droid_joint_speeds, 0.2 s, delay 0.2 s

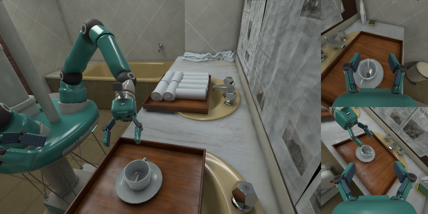R joints 32 -2 116 54 46 49, 476 -323 267, 69 47 -54, 70 -63 34, 96. L joints -24 50 91 91 31 -132, 573 -195 186, 29 -88 -37, -95 -31 0, 74. Torso joints 494. Camera 795 -478 491, -28 81 -52, 96 28 -9

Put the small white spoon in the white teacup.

[0.00, 0.00, 0.00, 0.00, 0.00, 0.00, 0.00, -0.02, -0.22, 0.21, 0.03, -0.02, -0.01, 0.00, 0.000]
